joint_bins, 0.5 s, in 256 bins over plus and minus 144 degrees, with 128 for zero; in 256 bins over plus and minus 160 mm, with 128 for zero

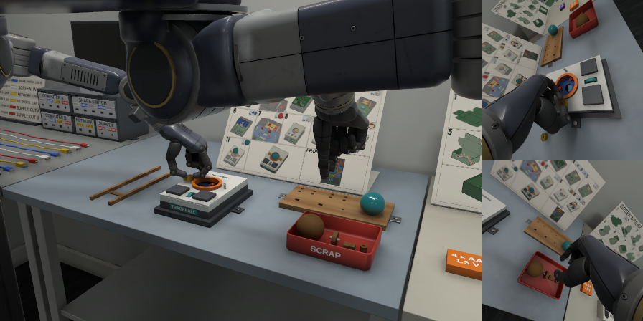R joints 97 100 -88 133 74 -56 45, 370 -294 153, 0 0 -100, 100 0 0, 12, tips 15 28 124, 15 66 126, 6 44 74, -10 40 66, -21 39 59. L joints 42 86 -106 106 82 -39 0, 426 43 49, 0 1 -100, -42 91 1, 5, tips 18 -32 106, 18 -61 108, 7 -43 66, -9 -41 58, -21 -40 53. Torso joints 519. Base. Camera -270 -466 382, 83 45 -32, 48 -88 0

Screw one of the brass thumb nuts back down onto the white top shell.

128 128 128 128 128 128 128 32 128 128 128 128 128 128 128 128 128 128 128 128 128 128 128 121 123 136 111 154 106 74 0 128 128 128 128 128 128 128 127 128 127 127 127 128 127 127 127 128 128 128
